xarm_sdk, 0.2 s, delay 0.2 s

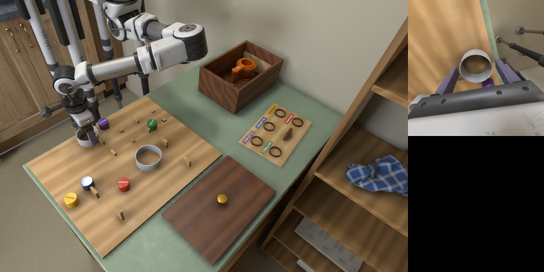R 398 -344 40, 0 0 -100, -98 18 1, 84. Base. Camera 1053 -613 770, -37 54 -76, 78 62 7
arm.set_servo_cartesian([398.3, -343.6, 40.2, 179.7, 0.2, -100.5])
arm.set_gripper_position(650)
base.move(0.0, 0.0, 0.0)

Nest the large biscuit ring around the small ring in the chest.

arm.set_servo_cartesian([398.1, -343.6, 37.7, 179.7, -0.3, -100.5])
arm.set_gripper_position(511)
